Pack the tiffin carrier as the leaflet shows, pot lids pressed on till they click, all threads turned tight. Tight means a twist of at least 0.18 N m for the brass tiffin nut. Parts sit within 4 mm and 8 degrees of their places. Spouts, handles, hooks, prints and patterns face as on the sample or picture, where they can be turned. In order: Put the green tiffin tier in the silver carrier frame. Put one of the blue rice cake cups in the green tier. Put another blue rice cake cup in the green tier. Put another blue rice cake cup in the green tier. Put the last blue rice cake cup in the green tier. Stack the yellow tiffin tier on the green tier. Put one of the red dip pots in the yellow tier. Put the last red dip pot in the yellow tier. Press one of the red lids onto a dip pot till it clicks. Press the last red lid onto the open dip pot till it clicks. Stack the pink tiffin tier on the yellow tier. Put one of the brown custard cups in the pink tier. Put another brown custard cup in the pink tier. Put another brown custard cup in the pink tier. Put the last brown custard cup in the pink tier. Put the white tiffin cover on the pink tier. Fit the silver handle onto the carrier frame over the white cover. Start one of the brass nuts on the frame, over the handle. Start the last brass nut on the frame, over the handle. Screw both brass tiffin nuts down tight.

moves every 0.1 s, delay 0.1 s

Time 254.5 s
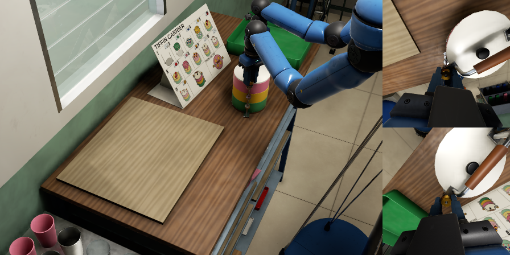C543 R570778651500600500413500451025e634722603 L560778607500600500587500549025e591734535

R500500500500550500500 L500500500500551500500
R500500500500553500495 L500500500500554500495
R500500500500555500500 L500500500500554500500
R500500500500555500500 L500500500500554500500
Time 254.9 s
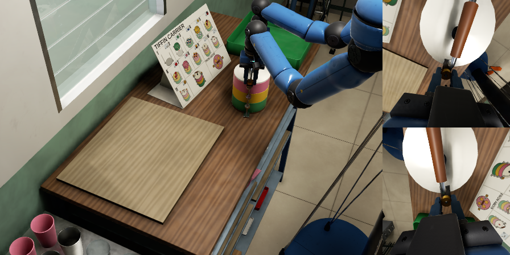C543 R570778651500600500403500526025e634722603 L561778607500600500596500474025e591734534

R500500500500553500500 L500500500500554500500
R500500500500548500510 L500500501500549500510
R500500500500527500505 L499500501500527500505
R499499500500502500500 L499499501500502500500
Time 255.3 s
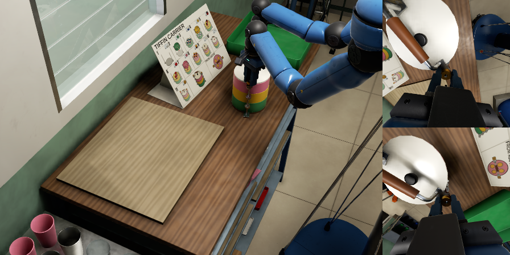C543 R570778650500600500446500584025e634722603 L561778607500600500554500416025e592734534

R499499500500477500500 L499499501500476500500
R500500500500458500500 L499500500500457500500
R501501500500449500500 L500501499500449500500
R501500500500447500500 L501500500500447500500
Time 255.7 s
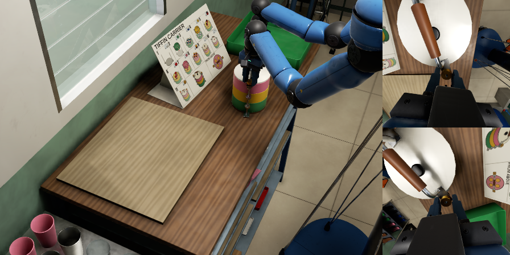C543 R570778651500600500416500554030e634722603 L560778607500600500584500446030e591734535

R500499500500446500500 L501499500500446500500
R500499500500446500500 L500499500500446500500
R500500500500447500500 L500500500500447500500
R500500500500451500500 L500500500500451500500
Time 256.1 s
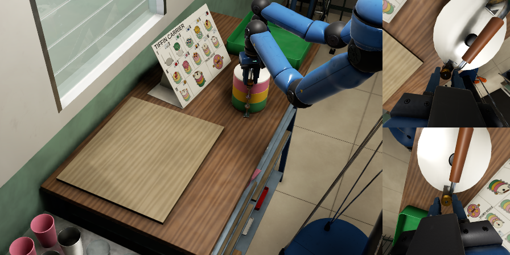C543 R570778651500600500403500475030e634722603 L561778607500600500597500525030e591734535

R500500500500470500500 L500500500500470500500
R500500499500490500500 L500500500500490500500
hold
R500500500500500500500
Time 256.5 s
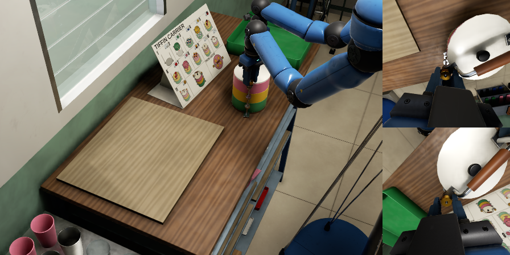C543 R570778650500600500419500441030e634722603 L561778607500600500581500558030e591734535

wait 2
R500501500 L500501500
R500502500500500500470 L500501499500500500470
L500501499
hold
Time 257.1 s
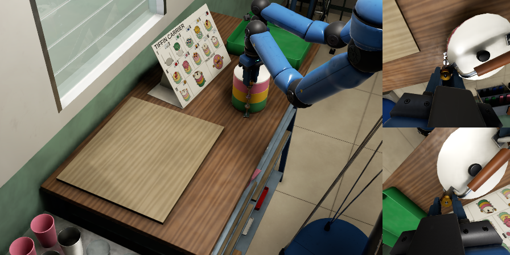C543 R570779651500600500419500441030e634722603 L561778607500600500581500558030e591734535

hold
hold
hold
hold
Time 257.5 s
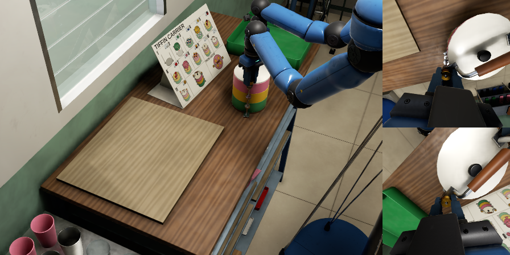C543 R570779651500600500419500441025e634722603 L560779607500600500581500558025e591734535

hold
R500500500500523500500 L501500500500523500500
R500500500500547500500 L501500500500546500500
R500500500500554500500 L500500500500553500500
R500500500500554500500 L500500500500554500500
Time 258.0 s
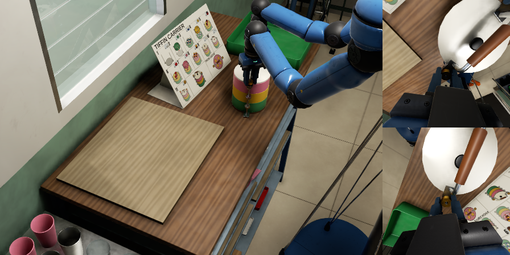C543 R570779651500600500401500483025e634722603 L561779607500600500599500517025e591734534

R500500500500554500500 L500500500500555500500
R500500500500554500500 L500500500500555500500
R500500500500555500500 L500500500500554500500
R500500500500551500500 L500499500500550500500
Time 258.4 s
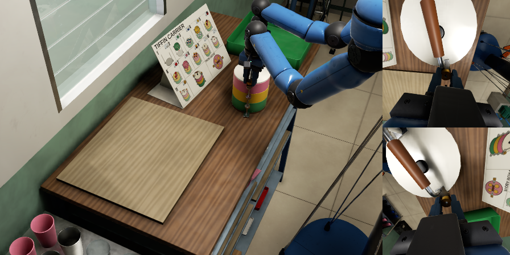C543 R570779651500600500421500562025e634722603 L561779607500600500579500438025e592734534

R500500500500531500500 L499499501500532500500
R499500500500511500500
hold
hold
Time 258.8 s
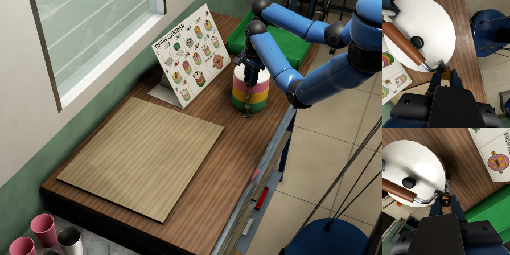C543 R570779650500600500451500587025e634722603 L561779607500600500550500413025e592734534

R499500500500496500510 L499499501500497500510
R499500500500491500505 L499499501500491500506
R499500500500475500500 L499499501500475500500
R500500500500458500500 L500499501500458500500
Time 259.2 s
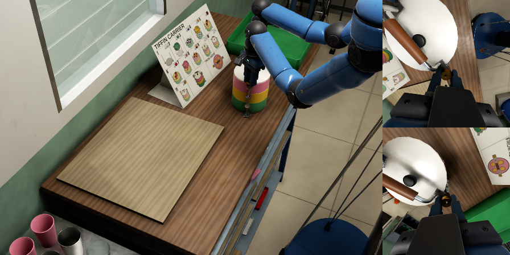C543 R570779650500600500445500584025e634722603 L561779607500600500555500416025e591734534

R500500500500449500500 L500501499500449500500
R500500500500446500500 L500501499500446500500
R500499500500445500500 L500500500500446500500
R500499500500446500500 L500499500500446500500
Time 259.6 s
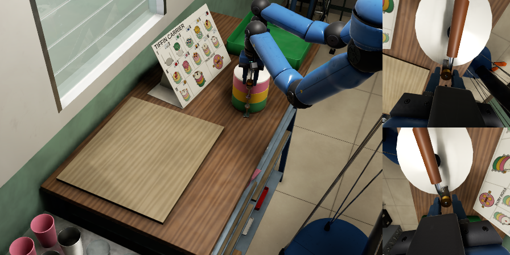C543 R570779651500600500401500516030e634722603 L560779607500600500599500484031e591734534

R501500500500447500500 L501499500500447500500
R500500500500451500500 L500500500500451500500
R500500500500470500500 L500500500500470500500
L500500500500490500500
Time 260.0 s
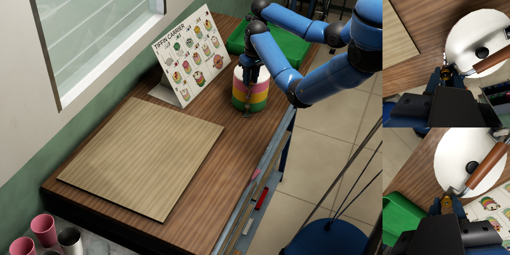C543 R570779651500600500417500444030e634722603 L561779607500600500583500555031e591734535

hold
R500500499500500500470 L500500500500500499470
hold
hold
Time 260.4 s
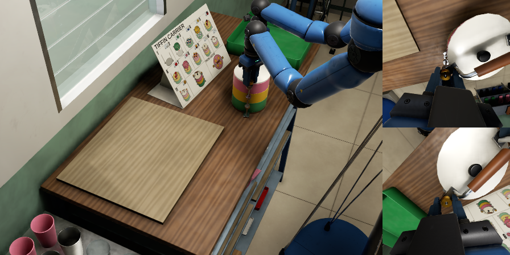C543 R570779650500600500419500441028e634722603 L561779607500600500581500559031e591734535

hold
L501500500
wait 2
R500500500500523500500 L501500500500524500500
R500500500500546500500 L501500500500547500500
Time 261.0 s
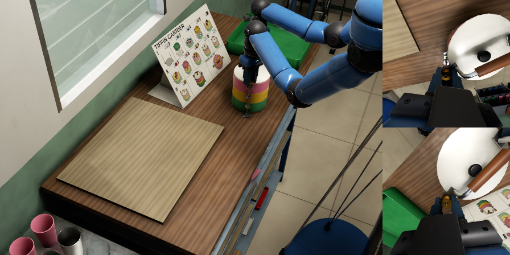C543 R570779650500600500419500441024e634722603 L560779607500600500581500559024e591734535

R500500500500554500500 L501500500500554500500
R500500500500555500500 L500500500500554500500
R500499500500555500500 L500500500500555500500
R500499500500552500500 L500500500500553500500
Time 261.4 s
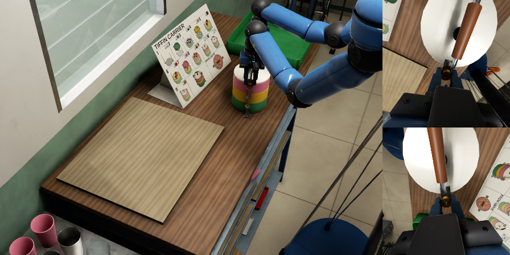C543 R570779650500600499403500525024e634722603 L561779607500600500597500476025e591734535

R500500500500490500500 L500500500500490500500
L500500500500468500500
hold
R500500500500499500500
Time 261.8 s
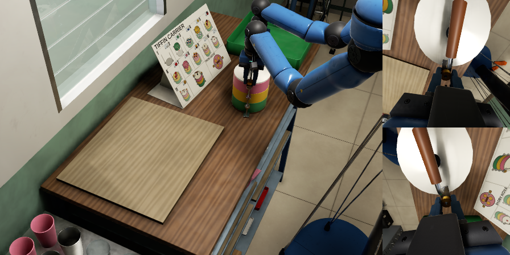C543 R570779650500600499404500526024e634722603 L561779607500600500597500474025e591734535

hold
R500500500500503500500 L500500499500503500500
R500500500500519500500 L500500499500518500500
R500500500500532500500 L500500500500532500500
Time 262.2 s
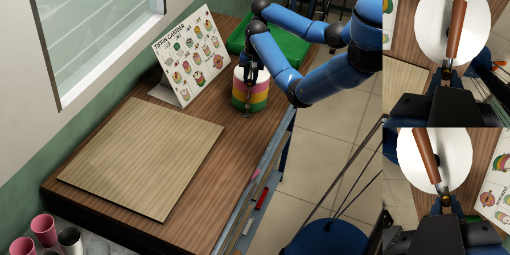C543 R570779650500600499405500532024e634722603 L561779607500600500595500470025e591734535

R499500500500524500500 L500500500500525500500
hold
hold
hold
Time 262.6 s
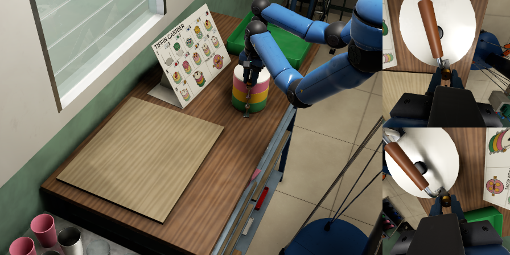C543 R570779650500600499417500556024e634722603 L561779607500600500583500445025e591734535

R500500500500519500500 L500500500500519500500
R500500500500534500500 L500500500500534500500
R500500500500524500500 L499500500500524500500
R499500500500509500500 L499500500500510500500
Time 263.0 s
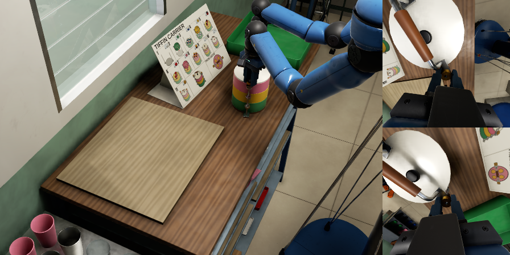C543 R570779650500600500437500578024e634722603 L561779607500600500564500423025e592734535

hold
hold
R499500500500498500510 L500500501500498500510
R499500500500492500506 L500500501500492500505
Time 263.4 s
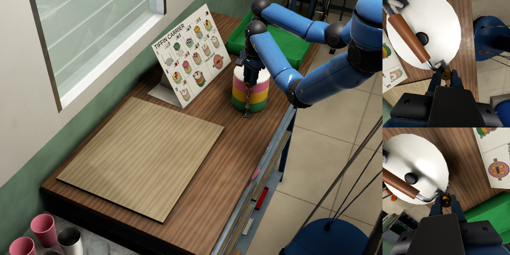C543 R570779650500600499440500580024e634722603 L561779607500600500561500421025e591734535

R500500500500477500500 L500500501500477500500
R500500500500461500500 L500500500500462500500
R500500500500453500500 L500500500500454500500
R500500500500451500500 L500500500500451500500
